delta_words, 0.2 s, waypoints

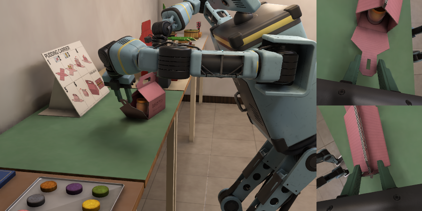R -17 361 1658, -16 91 -38, -91 1 41, 33. L -127 406 1414, 18 91 38, 91 -1 -41, 33. Base. Camera 517, 0 29 96, 100 0 0

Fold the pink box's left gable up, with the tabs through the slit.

R down 2 tipnear 1 close 8 L right 30 up 40 away 65 tipaway 1 cw 1 close 9 B500500500
